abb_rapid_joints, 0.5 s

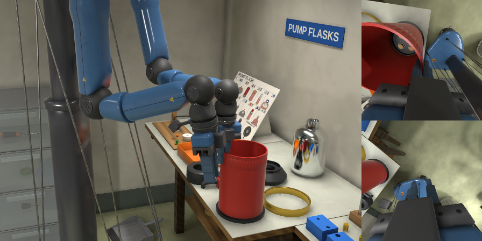R joints 16 -7 117 1 -100 -7, 410 -304 264, 17 -3 -98, -15 -99 0, 24. L joints -37 11 84 0 -95 -27, 420 -41 193, 0 0 -100, -90 -43 0, 7. Torso joints 837. Base. Camera 499 -1236 735, -17 93 -33, 98 19 2
T_ROB_R: MoveAbsJ [15.7,-7.0,117.4,1.2,-100.4,-7.0], vmax, fine, tool0;
T_ROB_R: g_MoveTo 23.6;
T_ROB_L: MoveAbsJ [-36.9,11.0,84.3,0.2,-95.2,-27.4], vmax, fine, tool0;
T_ROB_L: g_MoveTo 6.9;
Set_torso [836.6];
Set_base [0.0,0.0,0.0];

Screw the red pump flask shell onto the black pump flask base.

T_ROB_R: MoveAbsJ [15.6,-6.9,117.3,1.2,-100.4,-6.9], vmax, fine, tool0;
T_ROB_L: MoveAbsJ [-34.2,7.3,88.5,0.5,-95.6,-52.2], vmax, fine, tool0;
T_ROB_L: g_MoveTo 0.0;
Set_base [0.1,0.1,0.0];
